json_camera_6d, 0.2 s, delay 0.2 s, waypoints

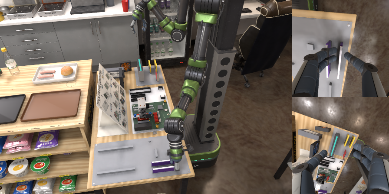R -51 -505 1689, 4 75 66, 86 -36 36, 65, tips 0 -42 145, 12 40 146, -12 40 146. L 146 341 1134, 4 71 70, 11 69 -71, 18, tips 0 18 145, 12 -17 146, -12 -17 146. Base. Camera 1068, -4 -75 -65
{"right": {"position": [-0.051, -0.505, 1.689], "rotation": [-0.508, -0.549, 0.664, 0.860, -0.360, 0.361], "gripper": 0.065, "thumb": [0.000, -0.042, 0.145], "index": [0.012, 0.040, 0.146], "middle": [-0.012, 0.040, 0.146]}, "left": {"position": [0.146, 0.341, 1.134], "rotation": [0.993, -0.106, 0.055, 0.113, 0.693, -0.712], "gripper": 0.018, "thumb": [0.000, 0.018, 0.145], "index": [0.012, -0.017, 0.146], "middle": [-0.012, -0.017, 0.146]}, "base": [0.000, 0.000, 0.000]}

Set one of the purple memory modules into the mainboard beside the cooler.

{"right": {"position": [-0.051, -0.505, 1.689], "rotation": [-0.515, -0.550, 0.657, 0.856, -0.370, 0.361], "gripper": 0.065, "thumb": [0.000, -0.042, 0.145], "index": [0.012, 0.041, 0.147], "middle": [-0.012, 0.041, 0.147]}, "left": {"position": [0.147, 0.354, 1.146], "rotation": [0.993, -0.107, 0.058, 0.116, 0.693, -0.711], "gripper": 0.018, "thumb": [0.000, 0.019, 0.145], "index": [0.012, -0.017, 0.146], "middle": [-0.012, -0.017, 0.146]}, "base": [0.000, 0.000, -0.001]}
